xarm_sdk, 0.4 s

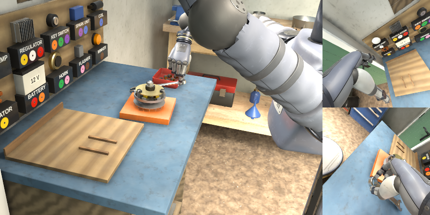R 421 -293 82, 0 0 -100, 10 100 0, 11, tips 13 30 124, 15 66 125, 7 45 63, -10 43 56, -22 42 51. L 579 119 443, 0 0 -100, -100 -9 0, 96, tips 15 12 123, 21 -106 124, 4 -106 125, -13 -107 122, -28 -104 102. Base. Camera 331 877 570, 12 -88 -46, -98 -17 6
right.set_servo_cartesian([421.0, -293.4, 82.0, -179.9, 0.1, 174.5])
right.set_gripper_position(93)
right.move_thumb(13.3, 30.2, 124.3)
right.move_index(14.9, 66.3, 125.3)
right.move_middle(6.6, 45.0, 62.8)
right.move_ring(-9.8, 43.2, 56.1)
right.move_little(-21.9, 41.8, 50.6)
left.set_servo_cartesian([579.1, 119.3, 443.4, 179.9, -0.1, -84.9])
left.set_gripper_position(850)
left.move_thumb(15.1, 12.0, 123.1)
left.move_index(21.1, -105.6, 124.2)
left.move_middle(4.0, -106.2, 125.3)
left.move_ring(-12.6, -106.9, 121.5)
left.move_little(-28.1, -104.4, 102.2)
base.move(0.0, 0.0, 0.0)

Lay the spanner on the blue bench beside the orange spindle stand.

right.set_servo_cartesian([414.4, -288.0, 19.0, -179.9, 0.1, 173.8])
right.set_gripper_position(0)
right.move_thumb(15.6, 53.0, 116.4)
right.move_index(18.7, 43.3, 117.3)
right.move_middle(6.6, 45.1, 62.8)
right.move_ring(-10.0, 42.6, 55.9)
right.move_little(-21.6, 41.9, 50.6)
left.set_servo_cartesian([579.5, 119.6, 443.2, 179.9, -0.1, -84.9])
